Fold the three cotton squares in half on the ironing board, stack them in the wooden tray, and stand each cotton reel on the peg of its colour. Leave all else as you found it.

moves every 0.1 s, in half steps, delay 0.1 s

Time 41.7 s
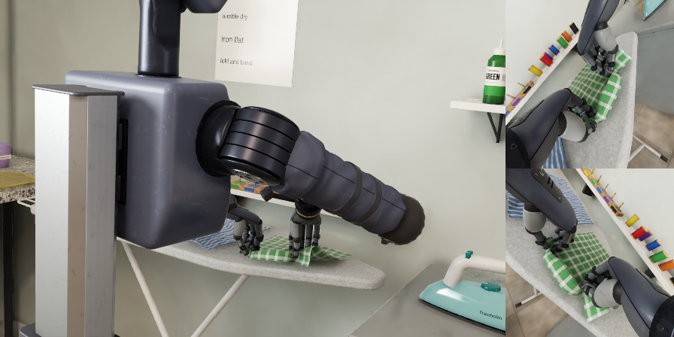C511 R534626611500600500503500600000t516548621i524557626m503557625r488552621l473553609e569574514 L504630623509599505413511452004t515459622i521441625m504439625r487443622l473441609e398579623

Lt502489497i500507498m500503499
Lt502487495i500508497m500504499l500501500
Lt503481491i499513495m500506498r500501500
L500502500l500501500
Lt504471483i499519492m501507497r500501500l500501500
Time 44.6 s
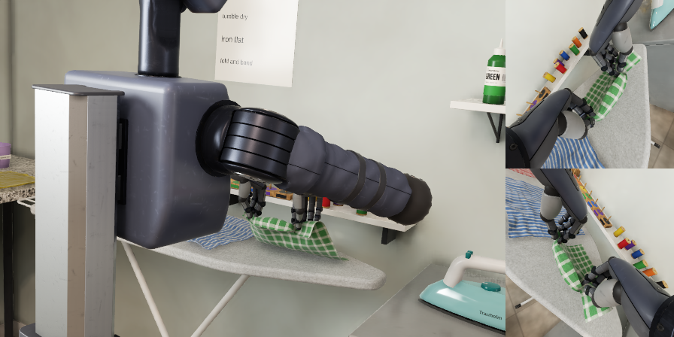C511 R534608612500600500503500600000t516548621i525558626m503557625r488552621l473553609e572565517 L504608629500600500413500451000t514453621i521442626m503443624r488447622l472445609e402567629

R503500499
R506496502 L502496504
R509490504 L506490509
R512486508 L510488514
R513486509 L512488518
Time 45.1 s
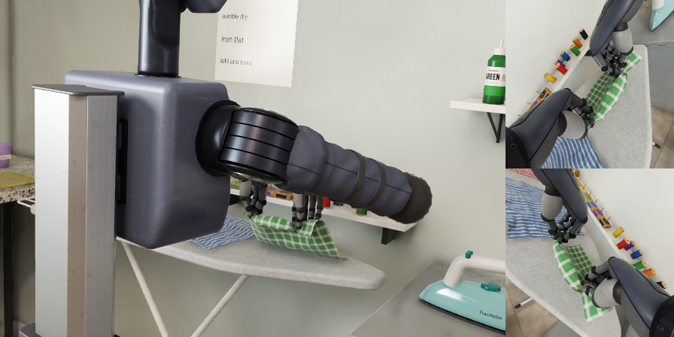C511 R535606613500600500503500600000t516548621i525558626m503557625r488552621l473553609e572563517 L505606630501600500413500451000t514453621i521442626m503443624r488447622l472445609e403567629

R515488510 L513488520
R517488514 L513488520
R519490515 L515490521
R519494515 L517494525
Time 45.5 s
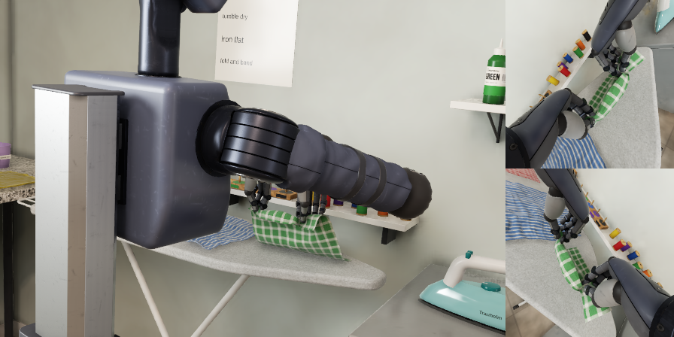C511 R538604615500600500503500600000t516548621i525558626m503557625r488552621l473553609e572562518 L508604633501600499413500452000t514453621i521442626m503443624r488447622l472445609e406566630

R521500519 L519500526
R522504521i495476489 L520504528
R525508521 L521508530
R525510521 L521510530
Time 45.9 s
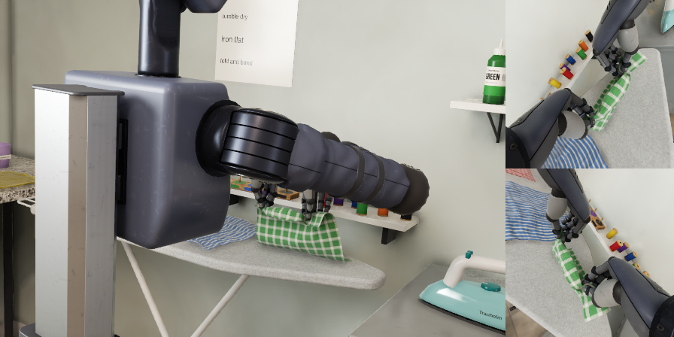C511 R542603620500600500503500600000t515549621i523559626m503557625r488552621l473553609e571561521 L513603639500600499413500452000t514453621i521442626m503443624r488447622l472445609e412566631

R523512520 L518512528
R520514518i498475488 L517514525e518498502
R519518515 L514518523
R516522513t506530481 L510520521
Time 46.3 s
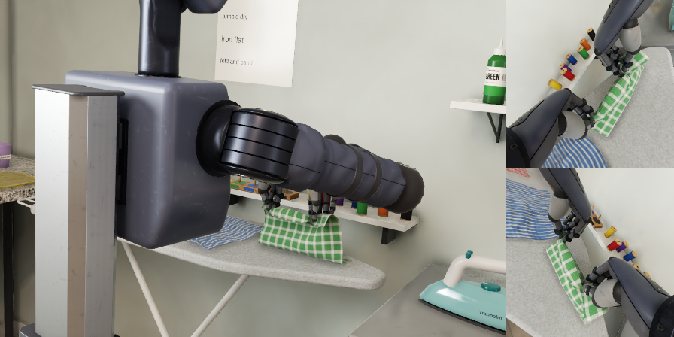C511 R545605624500600500503500600000t515549621i522559626m503557625r488552621l473553609e570561523 L517605644500600499412500452000t514453621i521442626m503443624r488447622l472445609e415566631

R513524509 L508524517
R512526508 L506526516
R510528507 L504528512
R509528504 L502528511
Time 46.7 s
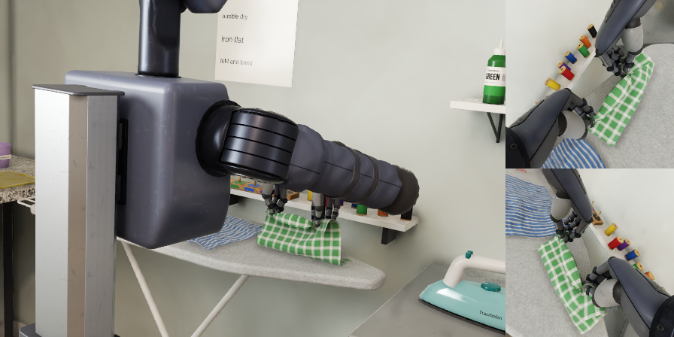C511 R548610627500600500503500600000t515549621i522559626m503557625r488552621l473553609e568563525 L519610647501600499412500452000t514453621i521442626m503443624r488447622l472445609e417568630

R508526503 L501526510
R506522502 L500522507
L498514506
R506506499
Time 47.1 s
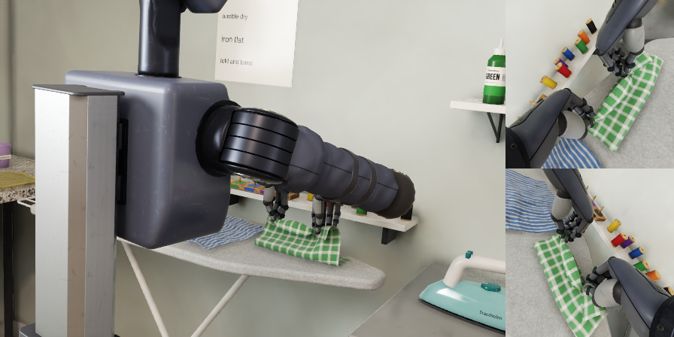C511 R549615628500600500503500600000t515549621i521559626m503557625r488552621l473553609e567565525 L520615649501600499412500452000t514453621i521442626m503443624r488447622l472445609e419570630

hold
L496502502
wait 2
R503504495 L496506502
R501508491 L496508499
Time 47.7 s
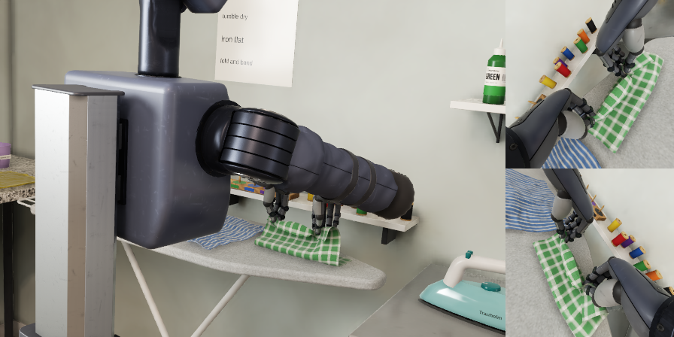C511 R549615628500600500503500600000t515549621i521559626m503557625r488552621l473553609e567565525 L521615649501600499413500452000t514453621i521442626m503443624r488447622l472445609e419570630

R500512488 L494512498
R500514488 L494514498
R500514488 L494514498
R499514487 L494514498
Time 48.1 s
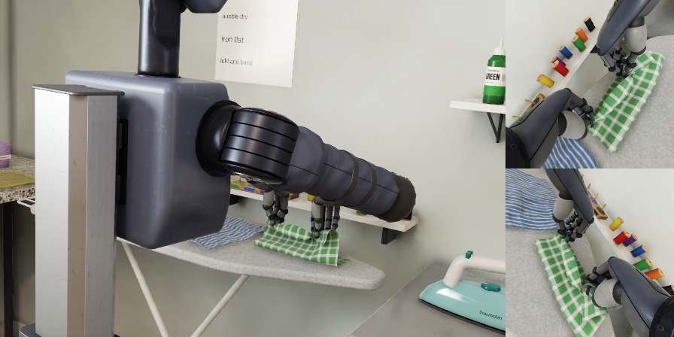C511 R548618626500600500503500600000t515549621i522559626m503557625r488552621l473553609e567566524 L520618648501600499412500452000t514453621i521442626m503443624r488447622l472445609e418571629

R500516486 L494516498
R500516486 L494518498
R500516486 L495516497
R500516486 L494516498
